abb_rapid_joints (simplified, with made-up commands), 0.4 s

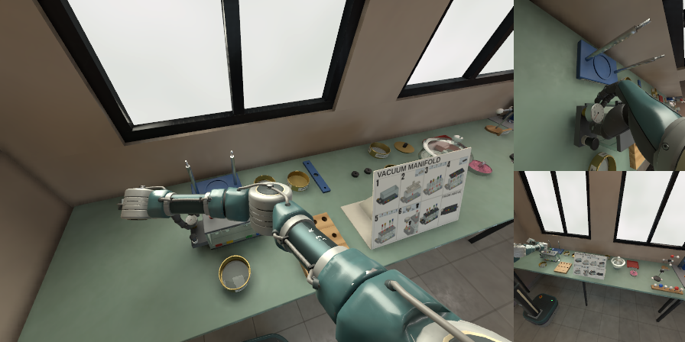R joints 64 -8 -87 68 34 -107 93, 514 134 106, -20 -21 -96, 89 -44 -9, 38, tips 13 20 124, 24 73 125, 6 72 125, -9 40 60, -21 39 54. Torso joints 781. Base. Head -12 46. Camera 133 -17 703, 68 -15 -72, -21 -98 0
MoveAbsJ [63.7,-8.0,-86.6,68.5,34.1,-106.8,93.3], v10, fine, tool0;
g_MoveTo 37.8;
Set_thumb [13.1,19.5,124.4];
Set_index [23.7,73.1,125.0];
Set_middle [6.3,71.5,125.0];
Set_ring [-9.4,39.8,60.5];
Set_little [-21.1,39.2,54.1];
Set_torso [780.7];
Set_base [0.0,0.0,0.0];
Set_head [-12.0,45.9];

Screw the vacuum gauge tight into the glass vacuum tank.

MoveAbsJ [63.7,-8.1,-86.6,68.4,34.2,-106.9,93.3], v10, fine, tool0;
g_MoveTo 46.2;
Set_thumb [14.8,15.9,124.3];
Set_index [23.8,76.8,125.0];
Set_middle [6.3,77.3,125.0];
Set_ring [-9.4,39.9,62.7];
Set_little [-21.2,39.3,56.4];
Set_base [0.1,0.0,0.0];
